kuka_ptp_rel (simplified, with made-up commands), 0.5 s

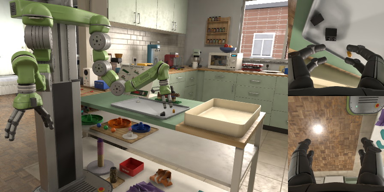R joints 36 -38 86 68 108 161 -18, 353 -395 96, 0 0 -100, 0 100 0, 126, tips 18 -74 147, 18 74 147, -18 74 147, -18 -74 147. L joints 25 3 29 92 118 147 40, 484 397 54, 16 12 -98, -59 81 0, 47, tips 18 32 131, 18 -32 131, -18 -31 131, -18 31 130. Torso joints 670. Base. Camera 1162 -743 407, -59 78 -21, 79 61 3

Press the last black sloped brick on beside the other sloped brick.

R: PTP_REL {A1 0.02, A2 0.05, A3 -0.03, A4 -0.04, A5 0.02, A6 -0.01, A7 -0.01}
L: PTP_REL {A1 -1.81, A2 0.40, A3 -3.00, A4 0.91, A5 3.33, A6 -4.24, A7 3.30}
L: GRIP(47.4)
